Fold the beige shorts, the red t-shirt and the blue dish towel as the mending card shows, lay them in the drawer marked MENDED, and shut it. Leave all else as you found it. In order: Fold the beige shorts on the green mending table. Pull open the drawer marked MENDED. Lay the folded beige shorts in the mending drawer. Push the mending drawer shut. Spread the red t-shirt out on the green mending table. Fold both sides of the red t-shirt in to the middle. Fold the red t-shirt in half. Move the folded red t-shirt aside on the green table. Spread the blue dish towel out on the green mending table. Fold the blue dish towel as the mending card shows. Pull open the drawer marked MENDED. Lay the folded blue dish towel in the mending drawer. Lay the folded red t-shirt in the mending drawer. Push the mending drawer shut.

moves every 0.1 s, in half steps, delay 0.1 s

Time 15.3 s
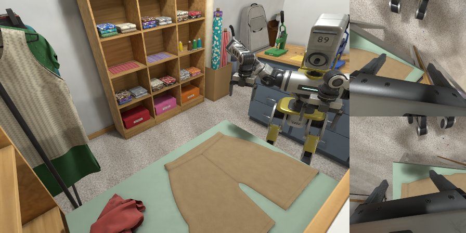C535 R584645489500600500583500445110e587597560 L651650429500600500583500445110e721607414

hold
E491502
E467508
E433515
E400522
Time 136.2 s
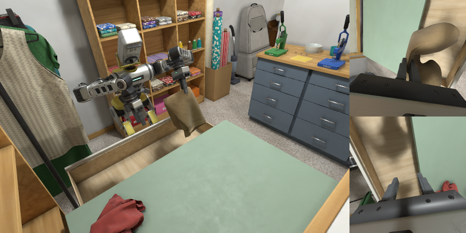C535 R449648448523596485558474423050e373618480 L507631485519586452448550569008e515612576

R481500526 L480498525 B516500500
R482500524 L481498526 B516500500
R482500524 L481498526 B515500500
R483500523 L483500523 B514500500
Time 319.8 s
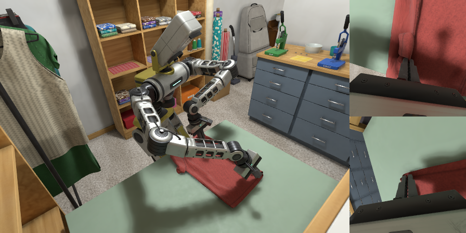C535 R581687391560579507434555449004e478624386 L526685449527596495423518439003e564604492

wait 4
R497502499 L491504494
R496502498 L480506489
R495504496 L475506488
R496504498 L476504490
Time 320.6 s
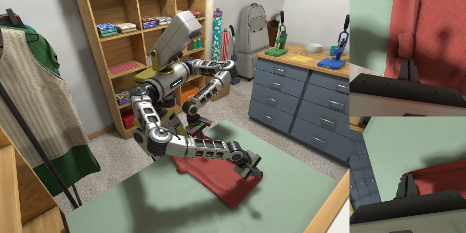C535 R580687391560579507434555449004e477624386 L524686447527596495423519439003e561605490

L485504493
hold
hold
hold
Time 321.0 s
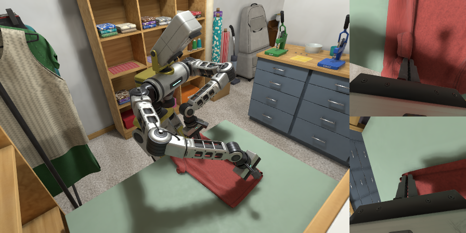C535 R580688391560579507434555449004e477624386 L521686446527596495423518439003e560606488

R499500498500500500505 L500500500500500500510
R498500497 L499498498500500500507
R495500496500500500508 L497498495500500500509
R492500496 L494498495
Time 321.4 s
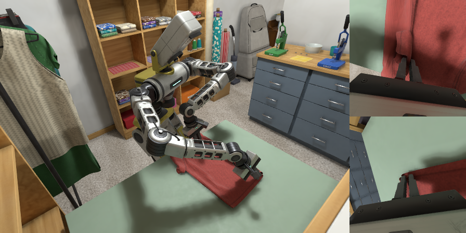C535 R579687390560579507434555449016e477624385 L521686446527596495423518439015e560606488

R490502492 L491498494500500500511
R486502490 L489496491
R483500485500500500505 L486492490500500500504
R479498483 L486488490
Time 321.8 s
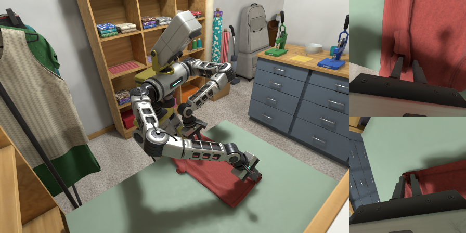C535 R577687389561579507434555449021e475624385 L519685444527596495423518439030e558606487

R475498481501500502503 L489484491
R474494479e475490493 L494480495496500505500
R474492479498500501504 L500476500492500510503
R473484482491500511500 L505474504490500514500
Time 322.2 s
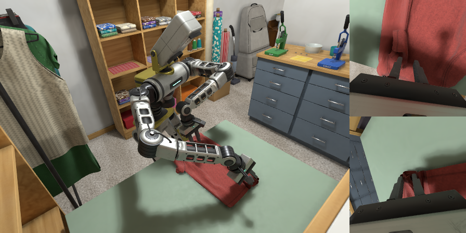C535 R571686384560580507434554449028e468623383 L517681443524597492423514438033e559604488

R473476485485500520504 L505470507489500515500
R471462483481500525500 L508468509489500515500
R466454487479500526504 L510464510489500515500
R465444488479500526500 L515460514490500514500
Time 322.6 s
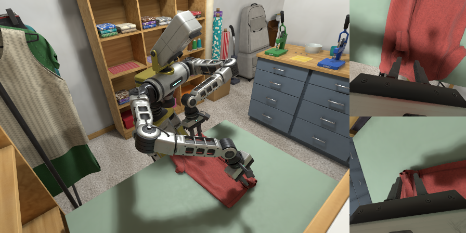C535 R564679381546589496426536443036e469615383 L519674445513598484422500437033e567602496

R466442489481500525500 L516460516492500513503
R478462493489500515500 L511474509494500509500
R492488498497500507500
L500500500
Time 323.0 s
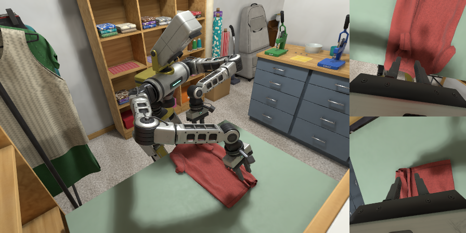C535 R559671379535593488423521440036e469609383 L521668447507598479422492438036e572600503

R502500499500500500500
hold
hold
hold
R511516509496500505507
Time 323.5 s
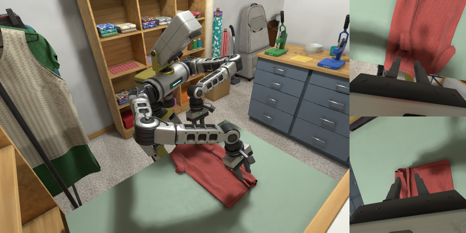C535 R560671379535593488423521440036e469609383 L521668447507598479422492438036e572600503

R520532515491500511514
R523540516490500514500
R518536512490500514507
R514532510489500512500
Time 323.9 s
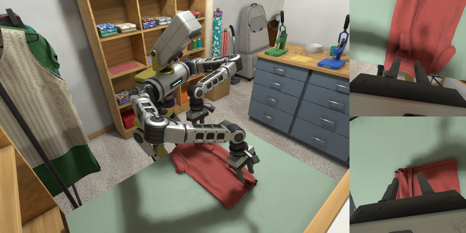C535 R563677382527595483421512439057e477610385 L521668447507598479422492438036e572600502

R509532506489500512500
R504530502
R501528502
R500528500500500500500e507508503
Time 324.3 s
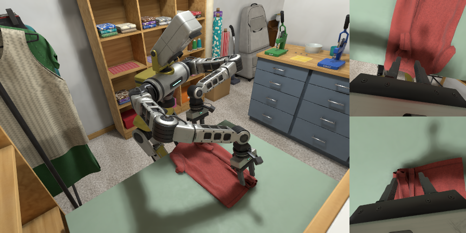C535 R565684383521595477421503439057e484612388 L521668447507598479422492438036e572600502

R500526500e507506503
R500522500
R500520500
R500514500
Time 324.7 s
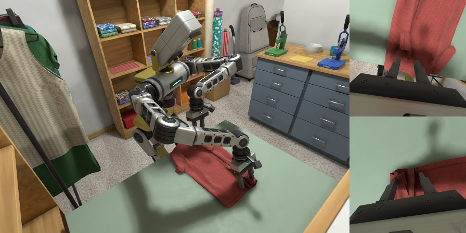C535 R565689383521595477421503439057e485614389 L521668447507598479422492438036e572600502

hold
hold
R502506503501500502506
R507506507501500502513
R508506509
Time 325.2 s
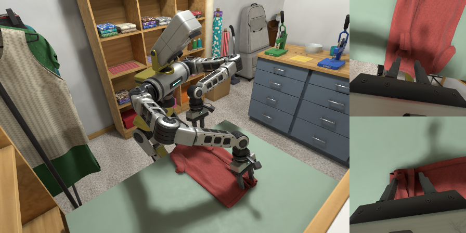C535 R565689383521595478421503439062e486615389 L521668447507598479422492438036e572600502

R508506509498500501507
R508506509
R507506507500500500506
R506506505
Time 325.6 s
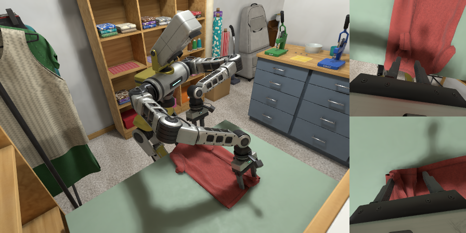C535 R567689385521595477421503439076e488615390 L521668447507598479422492438036e572600502

R506506505501500502507
R506506505
R506506505500500500506
R505506504
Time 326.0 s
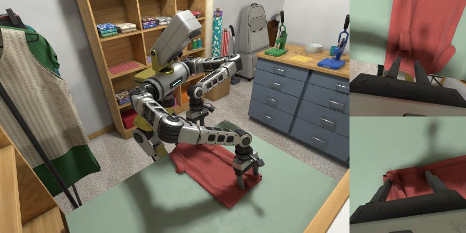C535 R569689386521595477421503439089e489615391 L521668447507598479422492438036e572600502

R503506505501500502507
R502506503
R501504502
R499496503
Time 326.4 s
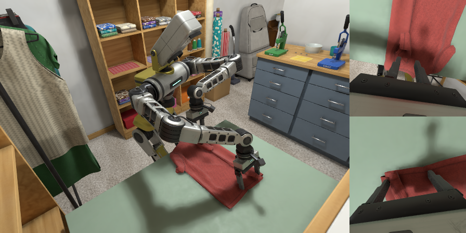C535 R570690386520595477421502439102e490615391 L521668447507598479422492438036e572600502

R499484503
R499464503
R499448503
R498440504
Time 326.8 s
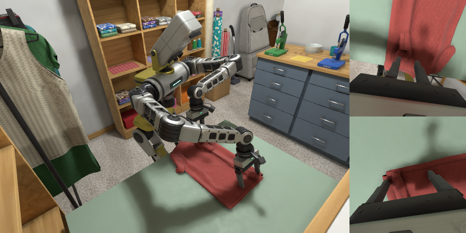C535 R569684387520595477421503439102e489612391 L521668447507598479422492438036e572600502

R498440504
R498460501
hold
hold
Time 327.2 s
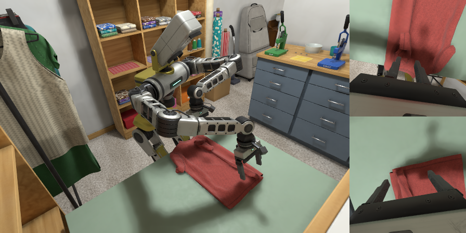C535 R569675387521595477421503439102e488608390 L521668447507598479422492438036e572600502

hold
hold
R488490511500494500494 L530496511501494497500
R478480520501488502489 L560494524502490496500
R473474524501486502500 L575492528502488496500
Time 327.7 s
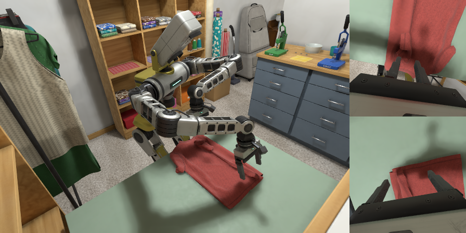C535 R568674388521595478422503438101e487608390 L523668448508598480423493436036e573600504

R472478527501486502495 L575492524501486497500
R472480529501486502500e475480493 L574492519501486497500
R472482529501486502494 L575492516502488496500
R473482531501486502500 L571492512502488496500
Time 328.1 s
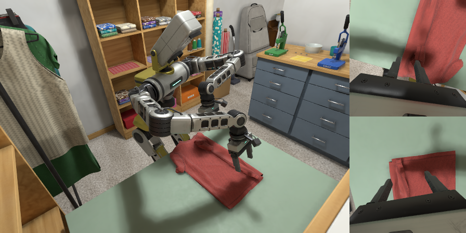C535 R562669394522596481429502430086e481604388 L539666453512598481429495429036e580599516

R473484531502486503495 L571494507502486496500e511494534
R472488534502486503500 L568496504501486494500e508492529
R473492535502486503495 L566496501501488494500
R472494537501486502500 L564496497502488496500
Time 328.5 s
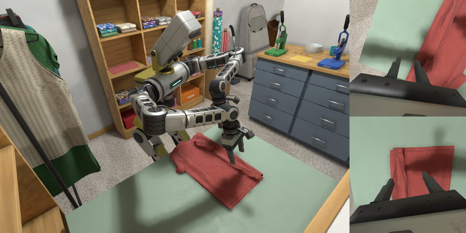C535 R556666400522596484436502423075e476602386 L554665455516597484437498423036e583598524

R472494537501486502495 L561498494502486496500
R471498539504488502500 L561500490501486497500
R472500541504488502496 L560500485499486496500
R474502543504488502500 L561500482499486496500
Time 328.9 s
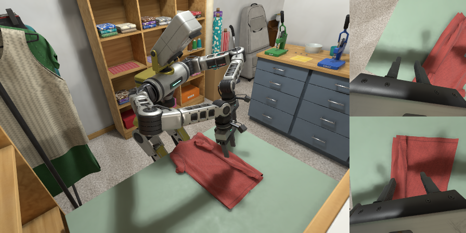C535 R550664409523597488444502417065e473601385 L568665453520597487444500417036e584599526

R473502545504486502495 L560500478501488494500
R474502547504486502500e496492501 L562500474501488494500
R475502549503488501495 L563502471499486496500
R475502551503488501500 L563502468501486497500
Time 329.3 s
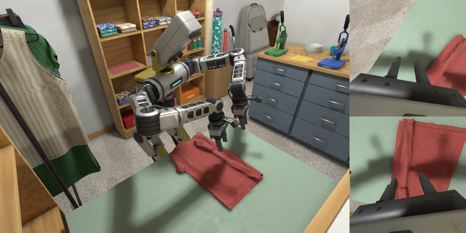C535 R544665419523597493454504411051e471600385 L583665448525596490454503411036e583601523

R474504554504488502495 L563502464501486497500
R475506556504488502500 L562502460499486496500
R477508558504486502496 L563504457499486496500
R478508559504486502500 L562504452501488494500
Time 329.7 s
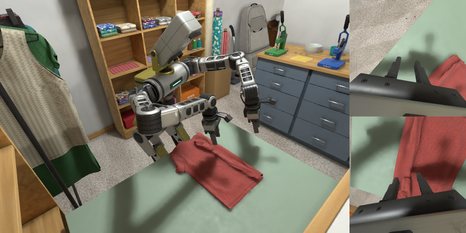C535 R539666429522597496461505408046e472600386 L594665441527596493462504407036e582603517

R478508556504488502500 L556502451501488494500
R486506536 L536502468
R495502511502498499500
R500500500
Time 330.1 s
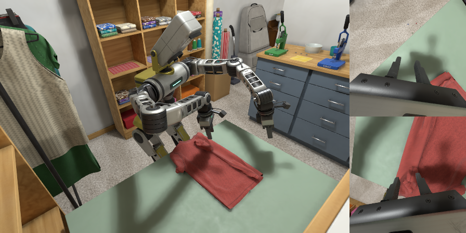C535 R535667440521598500468507405042e476600387 L606666433530595496470505405036e576607505

hold
R500500500 B500500499
B500500493
B500500482
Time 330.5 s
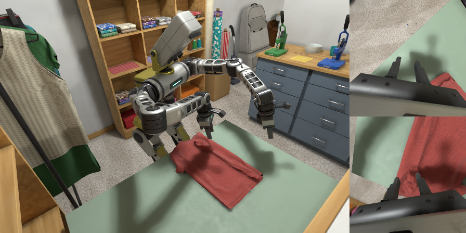C535 R535667440522598500468508405042e476600387 L606666432531595495470505405036e576607506

L498500497 B500500468
R499500498 B500500455
B500500444
L499500498 B500500435
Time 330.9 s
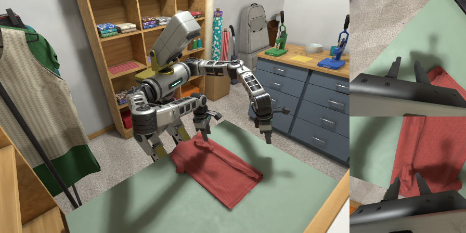C535 R529667435522598499460508409042e465600387 L599666421530595493462505408036e575607496

B500500429
R499500499 B500500425
B500500423
B500500424
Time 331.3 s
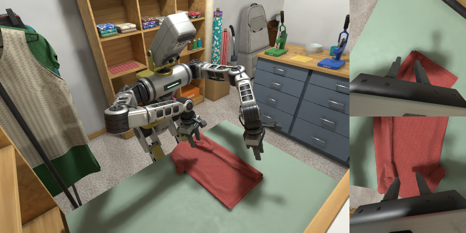C535 R512667425521598494442508419042e440601391 L578666397528595487444505418036e571607475

B500500427
B500500433
B500500441
B500500452
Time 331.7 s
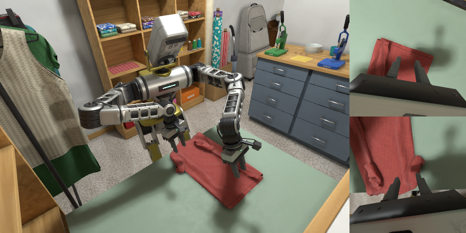C535 R491667418519598489425508435042e411601403 L548666375524595481426505433036e559607451

R502500501 B500500464
L502500501 B500500476
R502500501
R502500501 L504500501
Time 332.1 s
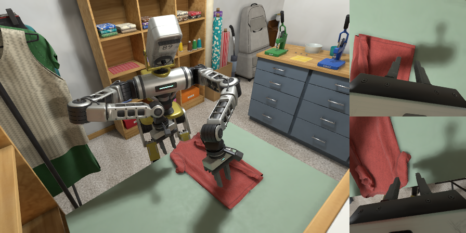C535 R483667417518598488419508442042e404601408 L535666369522595478420505441036e554607445

hold
hold
hold
R511520504 L512522483
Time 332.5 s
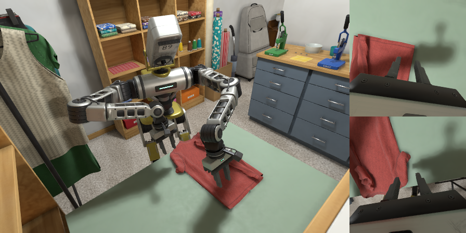C535 R483667417518598488419508442042e404601408 L536666369522595478420505441036e555607445

R521540507 L525542466
R523548506 L528552461
R521544505 L525548466
R516540503 L517544476
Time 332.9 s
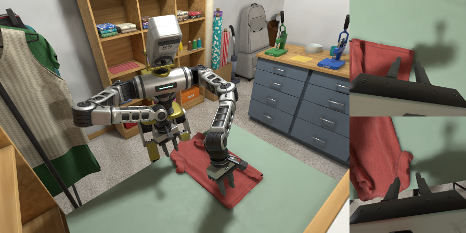C535 R487675418518598488419507442042e410605406 L540674362522595479420505441036e548615442

R510538501 L510542482
R504536501 L505538491
R502534501 L501534498
R500532500 L500532500
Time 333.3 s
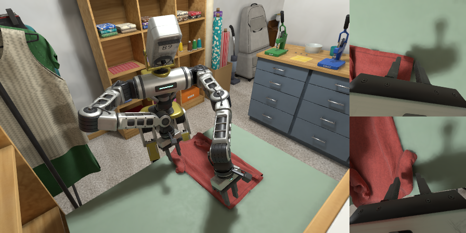C535 R489682418518598488419508442042e413609405 L542682359522595479420505441036e544620441

R500530500e507510498 L500532500
R500528500 L501528498
R500524500 L500524500
R500516500 L500514500
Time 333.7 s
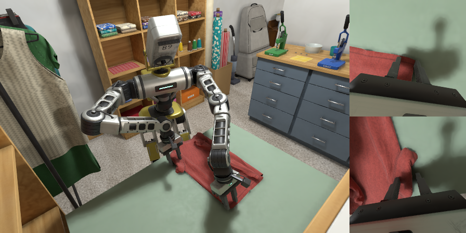C535 R489689418518598488419508442042e414612404 L542689359522595478420505441036e542624441

hold
hold
hold
R501504503500500500492 L502506501500500500492
R503504503500500500486 L503506503500500500490
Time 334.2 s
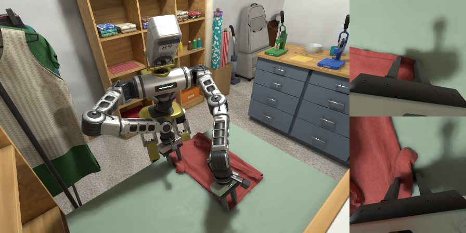C535 R489690418518598487419508442042e414612404 L542690359522595478420505441036e542624441

R503504503 L505506504
R503504503502500501493 L505504504502500501492
R503504503 L505504504
R503506503499500502494 L505504504500500500496
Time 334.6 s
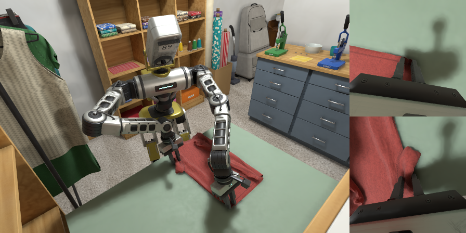C535 R490690419519597487419508442022e415613404 L543690360522595478419505441018e543624441

R503506503 L505504504
R503506503501500503495 L506504502500500500495
R503506503 L506504502
R503506503500500500497 L505506504502498501497
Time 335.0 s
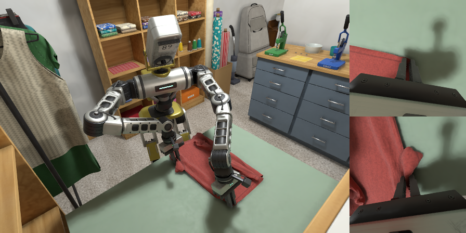C535 R491690420518598487419508442011e416613404 L544690360522595477419504441010e545624442

R505506504 L505506504
R503506503 L505506504
R503506503 L505504504
R503504503 L505504504
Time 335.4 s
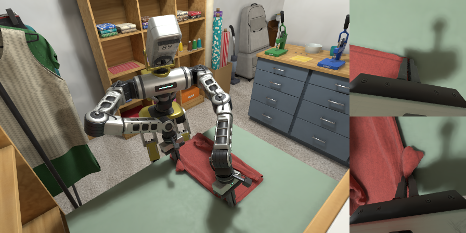C535 R491690420518597487419508442007e417613404 L544690361522595478420504440005e546623442

R503504503502500501495
L504504501
hold
hold
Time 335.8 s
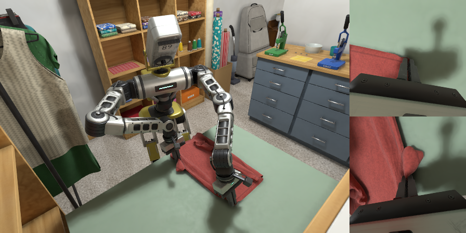C535 R492690420518598488419508442004e418613404 L545690361522595478420505440005e547623442

R501488503 L504494501497500503500
R501472503 L505482504495500507500
R504462506 L507476505492500510500
R504464506 L507476505492500510500
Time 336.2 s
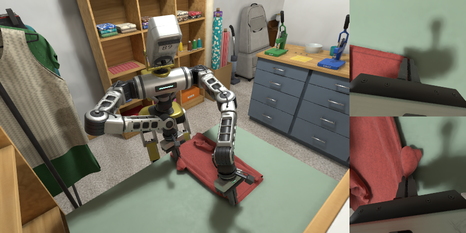C535 R492686421518598488419508442004e418611404 L546688362519595476420501440005e551622443

R508468507497498503500 L509482505492500510500
R511472510496498505500 L508486507492500512500
R516474514495500507500 L512486508491500514500
R518478515495502507500 L514488509491500514500
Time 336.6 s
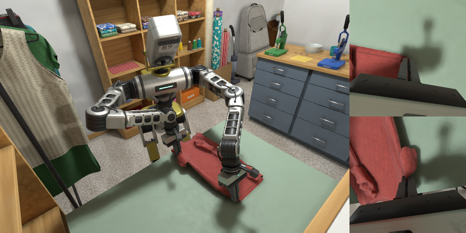C535 R494679423516598486419505442004e420607404 L547684363511595470420490441005e561619447

R520482515495500507500 L513492511492500512500
R519488517495500507500e545480505 L511496510492500512500
R521496520495500507500 L512498508489500513500
R522502521494500506500 L513502511491500514500
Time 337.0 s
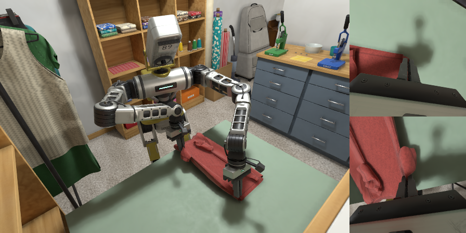C535 R498676426511598483419498442004e429603405 L550682365502593463422479442005e570618452

R524508521494500506500 L515506512492500512500
R524510521493500508500 L514506509492500512500
R524512521495500509500 L512508508489500513500
R522512521495500507500 L512508508489500513500
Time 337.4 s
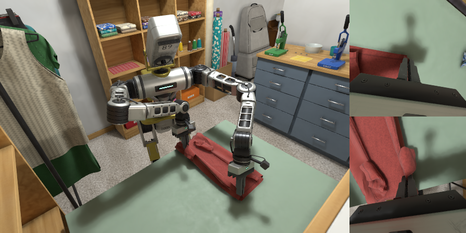C535 R504678431504597478419490442004e443603407 L553683367493589456425466444004e579620459

R519514517496500505500 L510508508492500512500
R518514515496498505500 L508506507492502510500
R516516514496498505500 L506508506495502509500
R516518514496500505500 L509508505495500509500
